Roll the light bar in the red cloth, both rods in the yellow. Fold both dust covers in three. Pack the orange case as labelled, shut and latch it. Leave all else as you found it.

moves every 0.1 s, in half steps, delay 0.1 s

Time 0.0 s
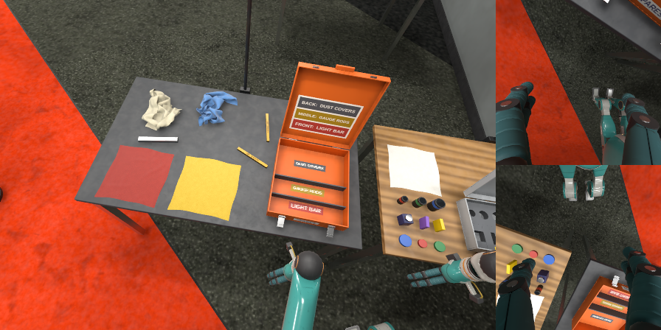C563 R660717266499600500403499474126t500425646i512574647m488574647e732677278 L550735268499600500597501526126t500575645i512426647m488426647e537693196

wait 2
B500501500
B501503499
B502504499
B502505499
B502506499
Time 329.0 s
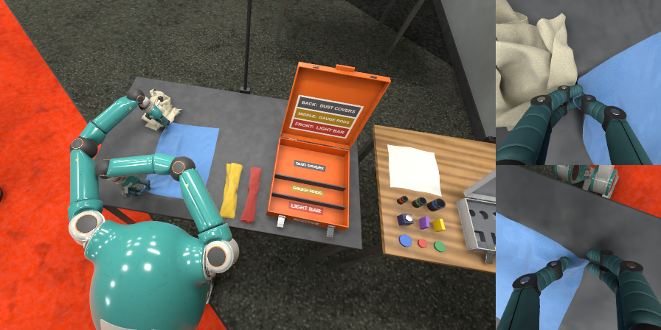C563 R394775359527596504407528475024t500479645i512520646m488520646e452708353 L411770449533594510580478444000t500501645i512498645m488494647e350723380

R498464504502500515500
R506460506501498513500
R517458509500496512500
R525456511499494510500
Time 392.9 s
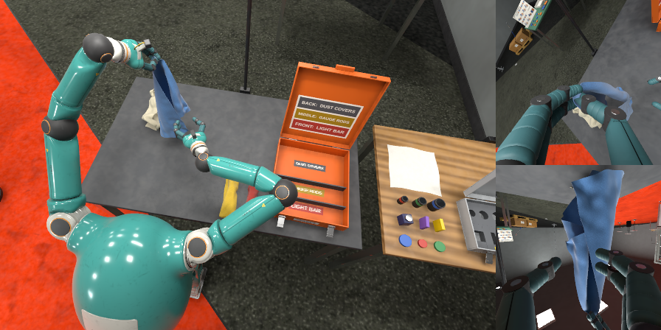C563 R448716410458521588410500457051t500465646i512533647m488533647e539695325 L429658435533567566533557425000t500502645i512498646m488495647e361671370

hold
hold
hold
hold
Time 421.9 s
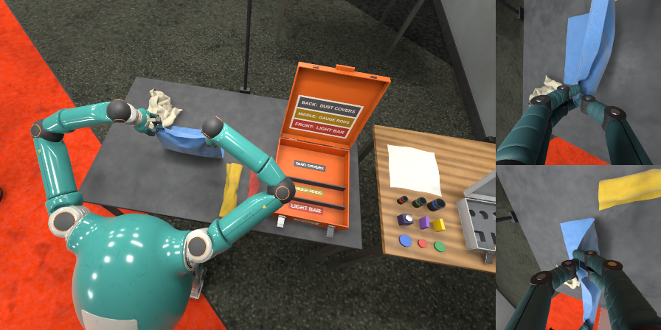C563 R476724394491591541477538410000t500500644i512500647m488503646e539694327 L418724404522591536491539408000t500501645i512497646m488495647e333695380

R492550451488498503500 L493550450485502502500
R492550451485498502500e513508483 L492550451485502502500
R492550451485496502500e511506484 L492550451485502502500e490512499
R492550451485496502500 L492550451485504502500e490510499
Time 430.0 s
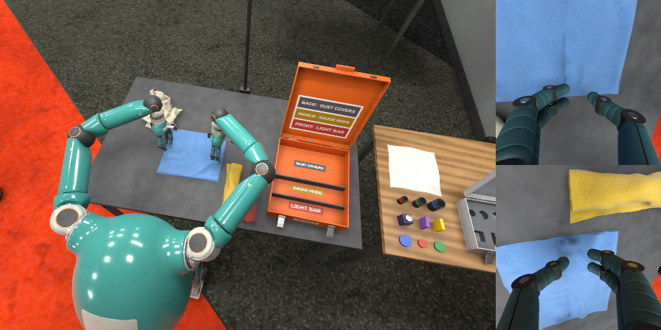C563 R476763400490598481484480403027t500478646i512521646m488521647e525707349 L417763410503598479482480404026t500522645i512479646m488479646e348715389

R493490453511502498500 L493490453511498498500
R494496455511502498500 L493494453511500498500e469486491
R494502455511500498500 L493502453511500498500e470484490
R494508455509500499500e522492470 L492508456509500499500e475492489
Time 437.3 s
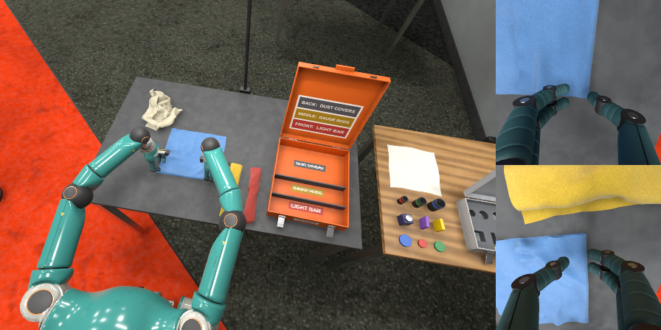C563 R471768378495600501484500401027t500478646i512521646m488521647e497714306 L413768387505600499484500401026t500522645i512479646m488479646e363717329

R500534516499502494500 L511532507501500506500
R500530516499500494500 L509530506501500506500
R502520511500500496500 L507520503
hold
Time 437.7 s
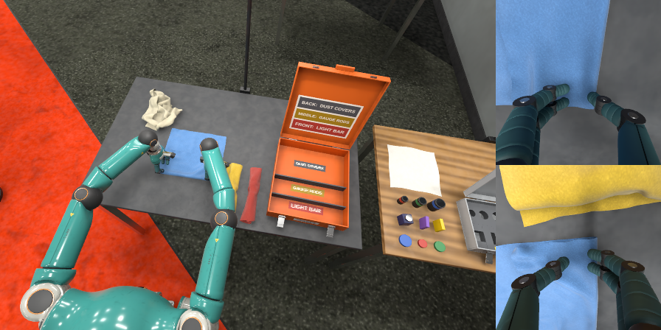C563 R472775382499600500483500401027t500478646i512521646m488521647e489718309 L415775389500600500483500401026t500522645i512479646m488479646e370720329

hold
hold
hold
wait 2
R500502500 L500502500
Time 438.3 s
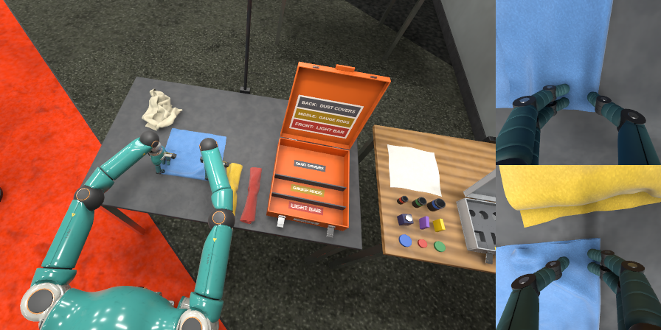C563 R472776382500600500483500401027t500478646i512521646m488521647e488719309 L415776389500600500483500401026t500522645i512479646m488479646e370721329

hold
R500504500
L500502500
R500504500
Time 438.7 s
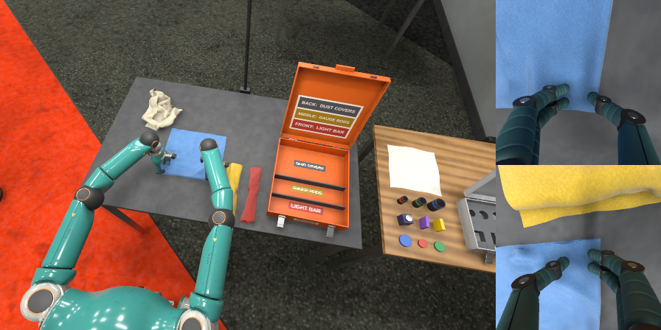C563 R472776382500600500483500401027t500478646i512521646m488521647e488719309 L415776389500600500483500401026t500522645i512479646m488479646e370721329

hold
R500504500 L500502500
hold
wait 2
R499502498 L502502499
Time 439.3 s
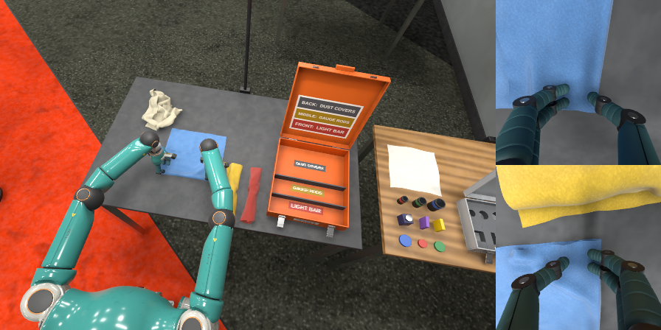C563 R472777382500600500483500401027t500478646i512521646m488521647e489720309 L415776389500600500483500401026t500522645i512479646m488479646e370721329

R498502492 L500502493
R498502485 L498502485m500500501
R496502474 L494502475
R495502468t500501500 L494502466
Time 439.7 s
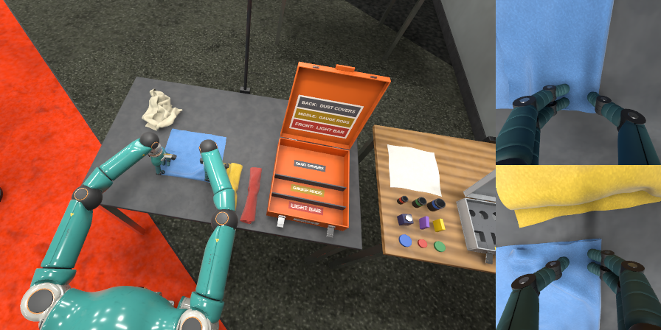C563 R472777381500600500483500401027t500478646i512521646m488521647e492719308 L415776388500600500483500401026t500522645i512479646m488479646e368721329

R494502464 L494502464
R494502464 L493502465
R494502464 L492502463
R494502464i500500501 L493502462m500501500
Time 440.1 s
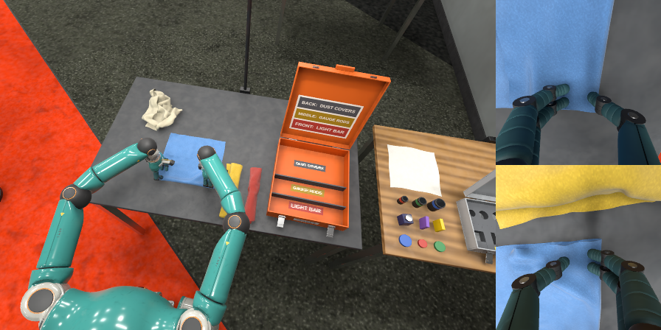C563 R470777373500600501483500402026t500478646i512521646m488521647e502718305 L414776380500600501483501401026t500522645i512479646m488479647e358720330

R493502462 L494502464
R494502464499500498500 L494502464
R494502464 L494502464
R493502465 L494502464
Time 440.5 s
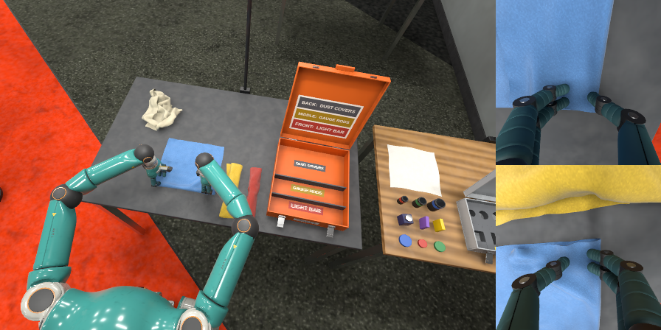C563 R469777365500600501483501402025t500478646i512520647m488521647e509717302 L412776372500600500483500401026t500522645i512479646m488479647e350720329

R494502464 L494502464
R494502466 L494500466
R497502479 L497502479
Rt500499500
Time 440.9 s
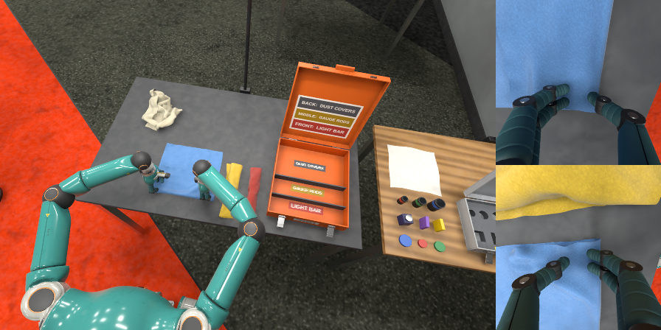C563 R467777357500600500483500401025t500478646i512520647m488521647e515716299 L411776364500600500483500402026t500522645i512479646m488479647e344719328

hold
hold
R500502496 L500500496m500500499
R499502487i500502501 L498500485
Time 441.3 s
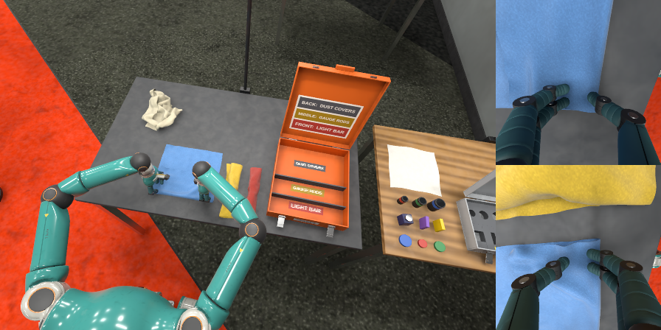C563 R467777357500600500483500402026t500478645i512520647m488521647e515716299 L411777363500600500483500401026t500522645i512479646m488479647e344719328

R496502474i500502501 L496502474
R494502466i500502500 L494500466
R493502462t500501500 L493500462
R491502459 L492500460500500500500
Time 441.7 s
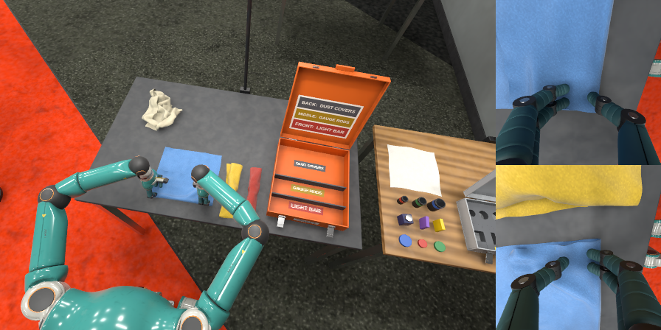C563 R467777352500600500483500402026t500477646i512520647m488521647e518716297 L410777358500600500483500401026t500522645i512479646m488479646e341719328

R493502457 L494500459m500500501
R494502459m500501500 L494500459
R494502459500500500500 L494502459
R493502457 L492502460
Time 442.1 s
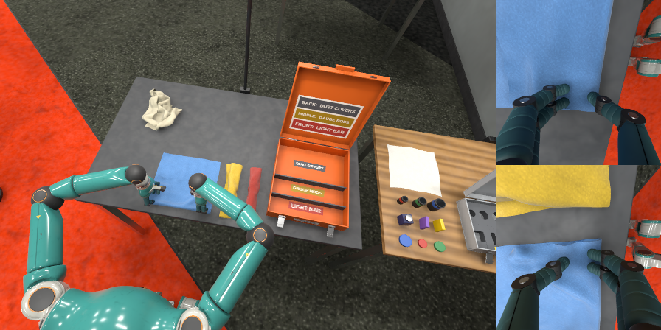C563 R465777343500600500483500401026t500478645i512521646m488521647e522715294 L408777350500600500483500401026t500522645i512479646m488479647e337719326

R494502459 L492502460
R492502460 L494502459
R493502462 L493502462
R495502468 L494502466
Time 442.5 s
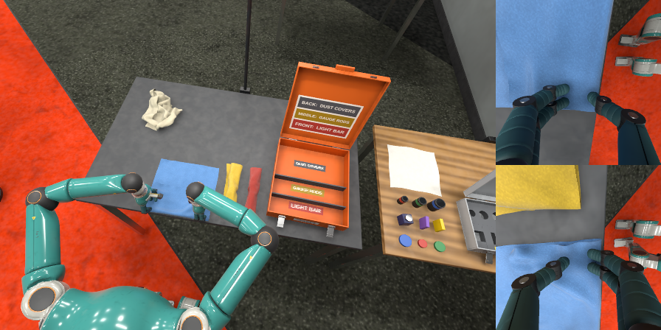C563 R463777333500600500483500401026t500478645i512521646m488521646e526715291 L407777340500600500483500401026t500522645i512479646m488479647e332718325

R496502474 L496502474
R496502481 L499502482
R498502489 L498502489
Ri500499500
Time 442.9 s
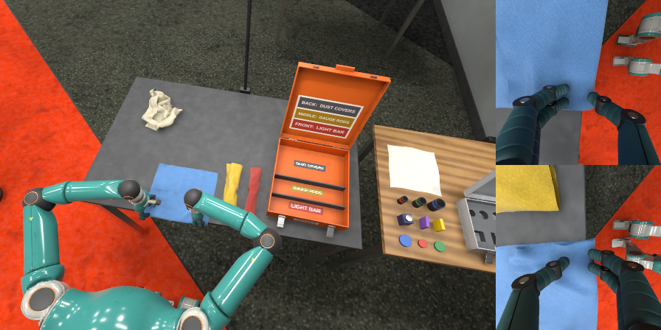C563 R462777328500600500483500401027t500478645i512522647m488521647e527714290 L406777335500600500483500401026t500522645i512479646m488479647e331718325

Rm500499500
hold
Lm500501500
R498500497 L499502498
R497502490 L499502494
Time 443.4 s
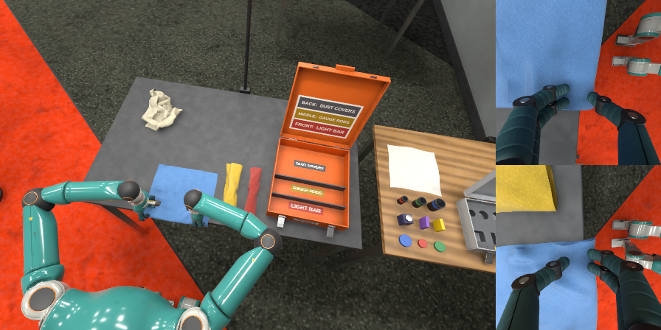C563 R462777328500600500483500401026t500478645i512521647m488521647e527714290 L406777334500600500483500401026t500522645i512479646m488479647e331718324

R497502488 L499500491
R498500485 L499500491
R497500488 L500502493
hold
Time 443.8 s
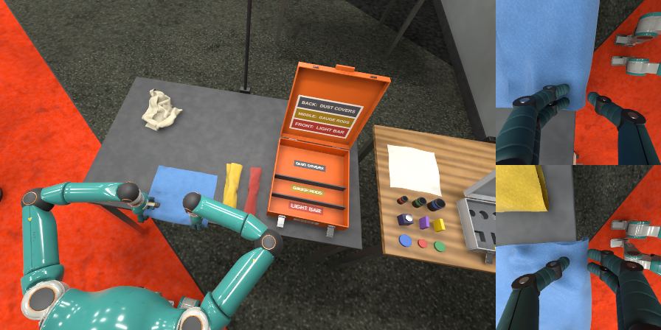C563 R462777325500600500483500401026t500478645i512521647m488521647e528714289 L405777333500600500483500401026t500522645i512479646m488479647e330718324

hold
hold
R502490499506500499500t500490500i500508500m500509500 L497490499506500499500t500509500i500491500m500490500
R503480498512500497500t500484499i500512500m500512500 L493482497511500498500t500512500i500488500m500484500
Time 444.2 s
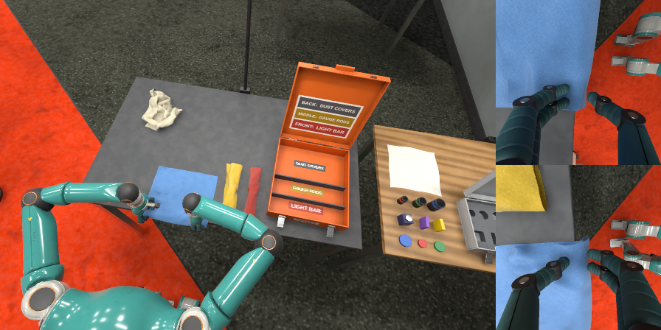C563 R462777324500600500483500402026t500478645i512521647m488521647e528714289 L405777332500600500483500401026t500522645i512479646m488479647e330718324

R505476497514500496500t500487500m500511500 L492478495515500498500m500486500
R505482497514500496500t500495500 L494482494515500498500m500494500
R502488496517500497500 L496488493517500497500
R500494493520500498500 L497494490520500498500m500501500
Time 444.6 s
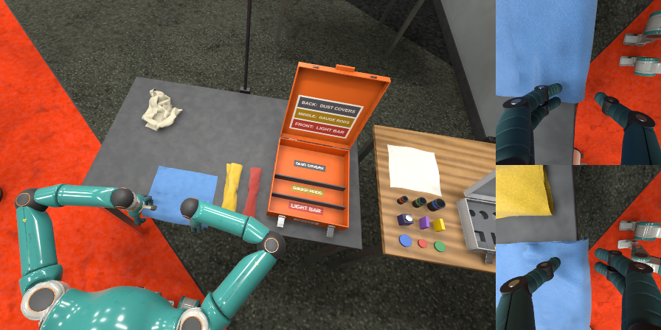C563 R463773324502599511483511402051t500465645i512532647m488532647e530712287 L404773331502599511483511402050t500534645i512468646m488466647e328716323

R498498489521500497500t500501500 L498498489521500497500m500501500
R498500489523500495500 L498502489521500497500
R498502489523500495500 L498504489521500497500
R498504489521500497500 L498504489522500498500
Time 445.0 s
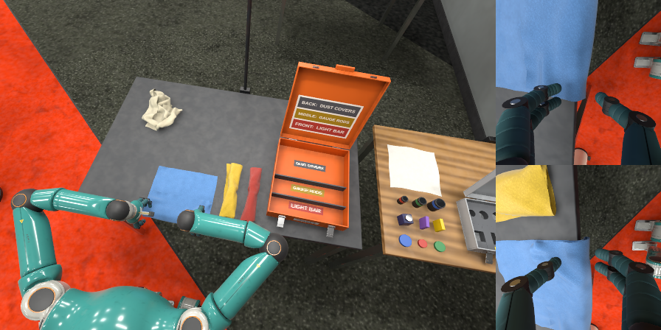C563 R462772322505596527484527405050t500466645i512533647m488533647e531711285 L403772330505596527483527405050t500534645i512467646m488466647e326715322

R501506490521502497500 L498504489521500497500
R499508491521502497500 L498508489521500497500
R499514494519500496500 L498514492520500498500
R499518494514500496500 L499518494515500498500
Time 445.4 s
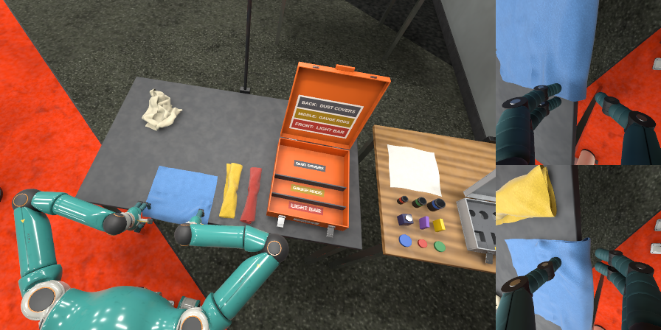C563 R462773320507591542484542411050t500466645i512533647m488533647e532711285 L403774328507591542484542411050t500534645i512467646m488466647e326715322

R500520496514500496500e494508509 L504520495513502499500e509574511
R500520496512500497500 L500522496513502499500e509640506
R499514498509500499500 L499518498511500498500e516672495
R500506500504500500500e500518504 L496512500507498500500e524662481
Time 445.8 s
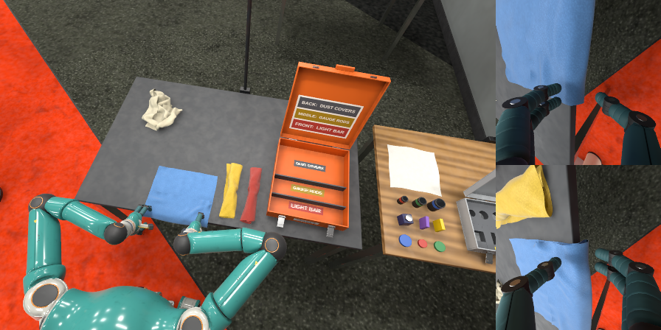C563 R462778320509586551485551416050t500466645i512533647m488533647e531714287 L404778327510585551484552416050t500534645i512467646m488467647e329740323

L496508500e522602482
L497504502501498502500e509538492
hold
L500500500
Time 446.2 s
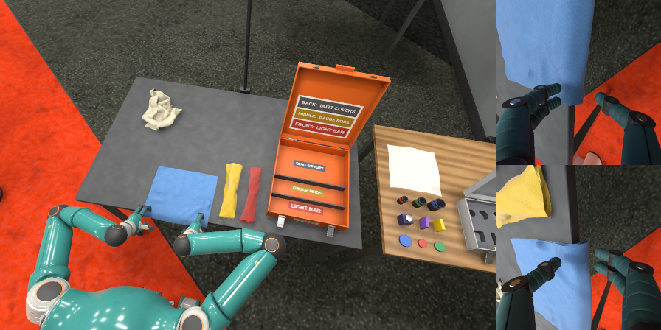C563 R462778320509585551485552416050t500466645i512533647m488533647e531716287 L403778327509585552485553417050t500534645i512467646m488467647e331753321

Rt500496500i500504500m500505500 Lt500505500i500495500m500496500
R499504503t500488500i500513500m500513500 L501502502502500499500t500513500i500487500m500488500
R501506506502500499500t500482500i500519500m500519500 L501504506t500518500i500481500m500482500e491486501
R501506506m500515500 L500506507502500499500i500485500e489480502
R501506506504500500500 L502506508502500499500e492482502
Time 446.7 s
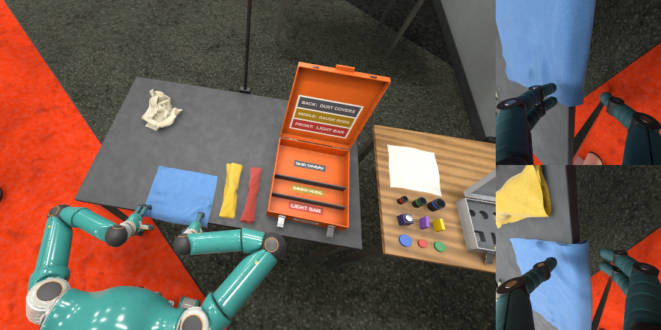C563 R462778320509585551485552416071t500456646i512543647m488543647e531716287 L403779328509584553485554417071t500545645i512457647m488457647e330752321

R500508507 L501506506502500499500e494484501
R500506507i500501500 L501504506502500499500e494484501
R501506506502500499500 L501506506503500501500e495486503
R501506506503500498500 L502506508e493484504
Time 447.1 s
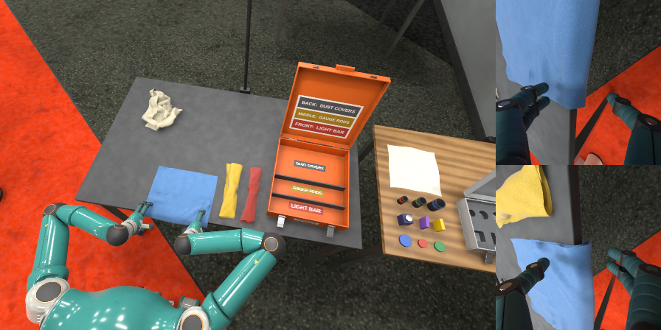C563 R462780322509584553485554417087t500448645i512552647m488552647e531718287 L404780329509584554485555418087t500552645i512448646m488449647e329748321

R502506508504500500500 L501504509502500499500e494484501
R502506508 L500504507503500498500e493486500
R501506506502500499500 L501504506e496486500
R500504507503500498500 L501506506502500499500e496486500
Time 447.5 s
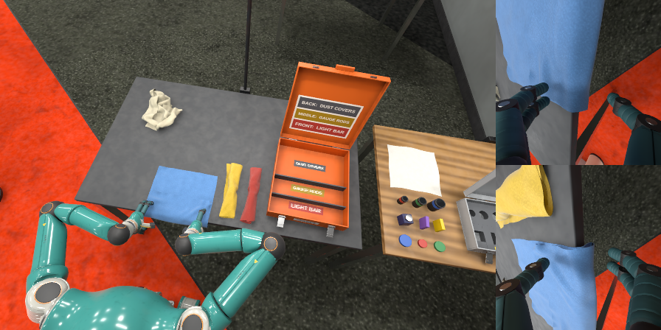C563 R463781324510583555486556418087t500447645i512552647m488552647e531719287 L404781331510582556486557419087t500553645i512448646m488448647e328744322

R501506506 L500506507502500499500
R501506506503500501500 L502506508
R501506506503500501500 L502506508503500501500
R501506506503500501500 L501506506
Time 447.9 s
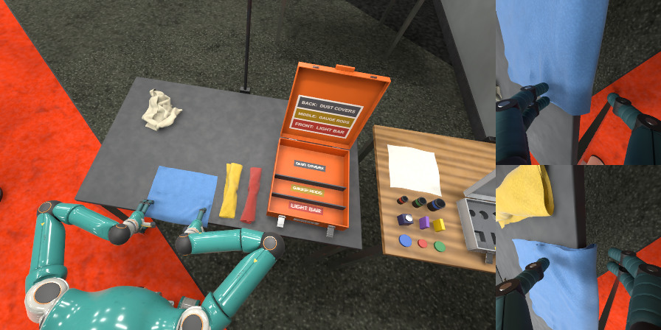C563 R463782325510582557486558420087t500447645i512552647m488552647e530720288 L404782332510582557486558420087t500553645i512448646m488448647e327744322

L499504503502500499500
hold
R500500500 L500500500
hold
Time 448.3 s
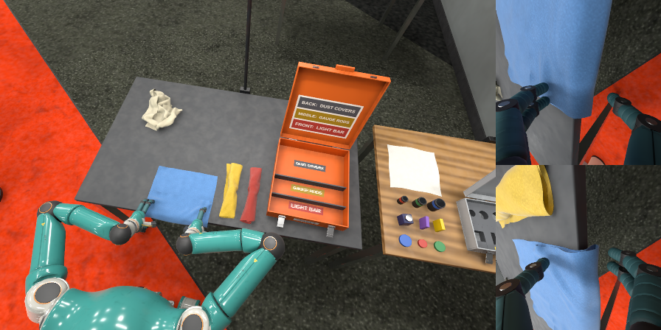C563 R463783326510581558486559420087t500447645i512552647m488552647e531721288 L404783333510581558486559420087t500553645i512448646m488448647e327744322

R501500502
R500500504 L500500504
R501500509 L501500509
R502500511 L502500511
R503502512 L503500512
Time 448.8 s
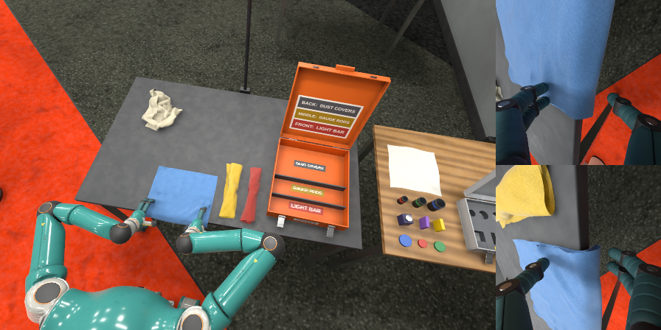C563 R463783327510581558486559420087t500447645i512552647m488552647e531721288 L404783334510581558486559420087t500553645i512448646m488448647e327744322

R503502512 L503500512
R502500511 L502500511
R502500511 L502498511
R502500511 L502498511
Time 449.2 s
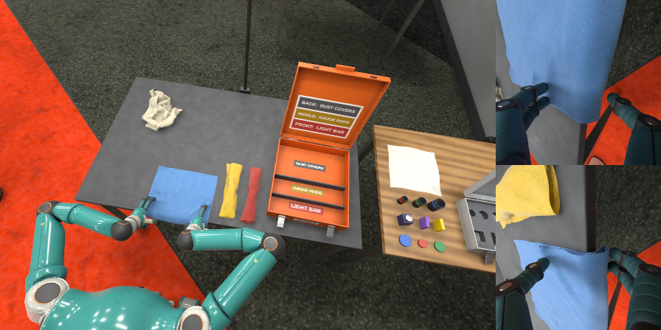C563 R464783329510581558486559420087t500447645i512552647m488552647e531721287 L405783337510581558486559420087t500553645i512448646m488448647e327744322

R502500511 L503500512
R502500511 L503502512500502500500
R502500508 L500500507
hold
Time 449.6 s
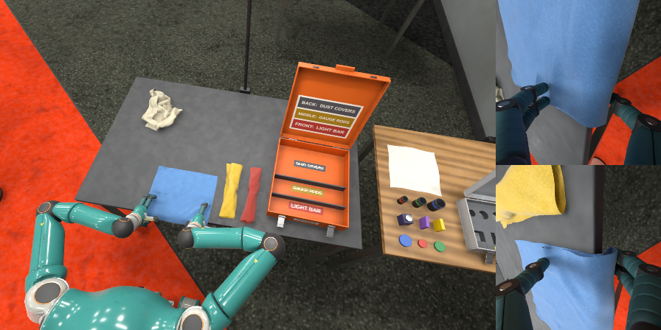C563 R464783332510581558486559420087t500447645i512552647m488552647e531721287 L405783339511581558486559420087t500553645i512448646m488448647e326743321

L500500500
hold
hold
R501498502 L501496502
R499492503 L500492504
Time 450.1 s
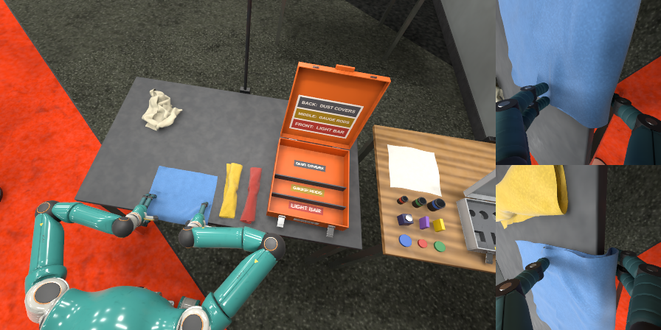C563 R464783332510581558486559420087t500447645i512552647m488552647e531720287 L405783340511581558485559420087t500553645i512448646m488448647e326743321

R500488504 L500488504
R499488503 L501488502
R500490500 L500488500
R500490500 L500488500
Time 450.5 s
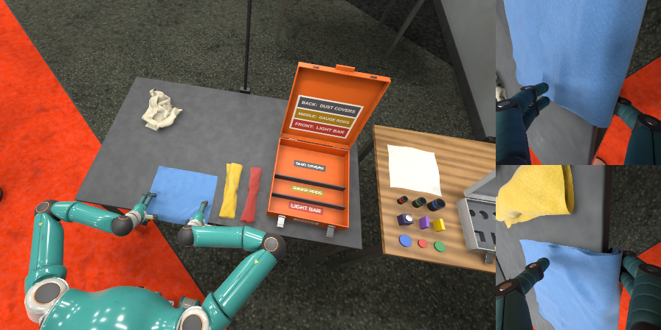C563 R464781333510581558486559420087t500447645i512552647m488552647e531719287 L406781340511581558485559421087t500553645i512448646m488448647e326742322

R500488500 L500488500
R500488500 L499490498
R502486499 L499490498
R502486499i500498500m500498500 L499488498
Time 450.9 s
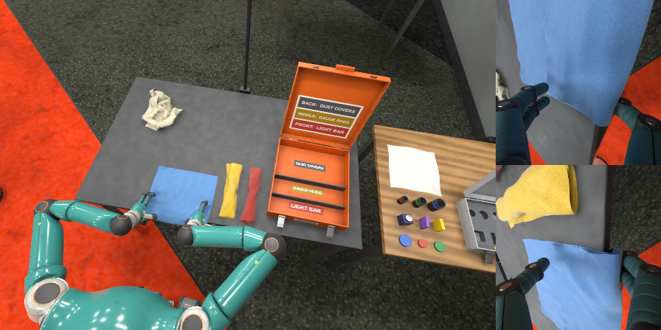C563 R464779332510581558486559420089t500447645i512554647m488554647e531718287 L405778340511581558485559420087t500553645i512448646m488448647e326741322

R499488498m500497500 L501488497
R499490498i500497500 L501488497
R499488498m500497500 L501488497
R499490498i500499500 L499490498
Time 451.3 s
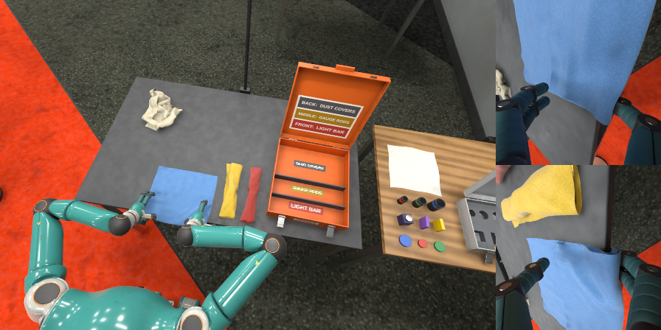C563 R464776332510581558486559420088t500447645i512552647m488553646e532716286 L405775339511581558485559421087t500553645i512448646m488448647e327739322

R499494498 L499494498
Rm500498500
Rm500499500
Rm500501500
hold
R499498494 L500498496
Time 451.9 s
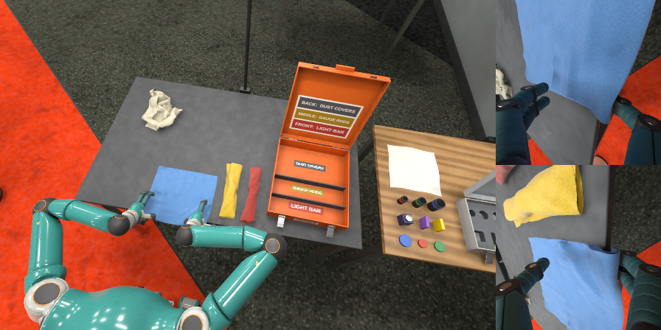C563 R464775332510581558486559420087t500447645i512552647m488552646e531716286 L405775339511581558485559421087t500553645i512448646m488448647e327738323

R499498487 L498498489
R497498483 L498498485
R497498483 L498498485e504486502
R497498483 L498496485e502478503
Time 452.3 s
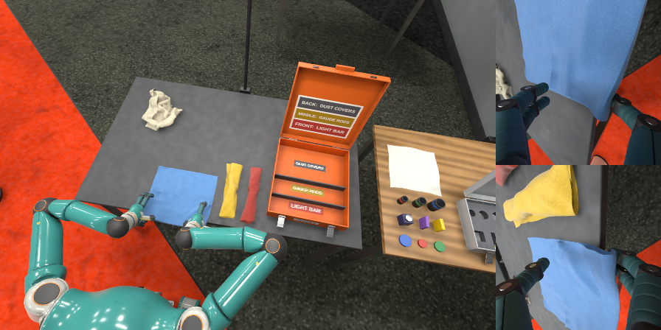C563 R464774329510581558486559420088t500447645i512552647m488552646e532716286 L405774337511581558485559421087t500553645i512448646m488448647e327738323

R497498483 L498496485e499480503
R497498488 Le503488501
L500500496
hold
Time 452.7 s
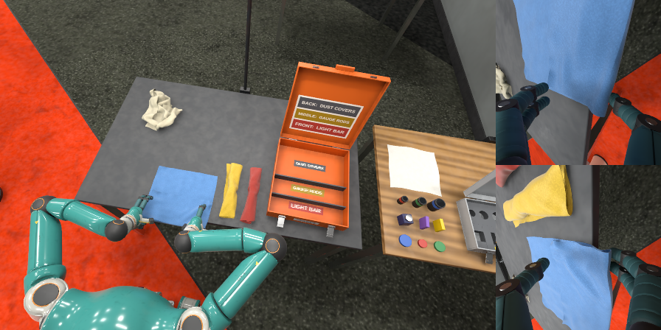C563 R463774326510581558486559420088t500447645i512552647m488552646e531715286 L404774334511581558485559421087t500553645i512448646m488448647e327734323

hold
R500492500 L501492502
R501484502 L499484503
R500480504 L499480503
R500480504 L500480504
